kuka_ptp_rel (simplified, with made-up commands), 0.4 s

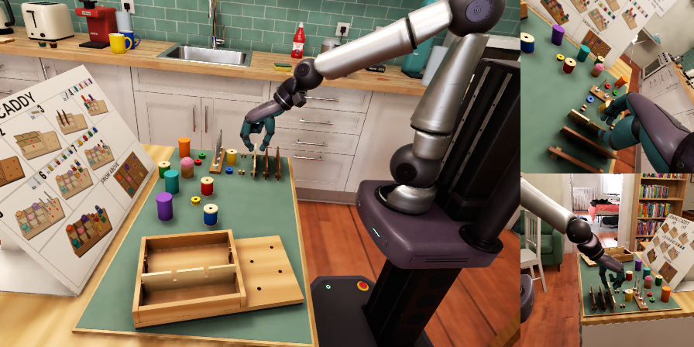R joints 51 1 22 119 28 28 -43, 447 -144 926, 0 1 -100, 99 -12 0, 15, tips 15 32 125, 24 62 125, 7 62 126, -10 40 66, -22 39 60. Torso joints 546. Base. Camera 551 626 1310, -13 -84 -52, -99 10 10

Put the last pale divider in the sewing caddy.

PTP_REL {A1 -0.03, A2 0.40, A3 0.06, A4 1.31, A5 1.45, A6 -2.35, A7 -1.37}
GRIP(15.0)
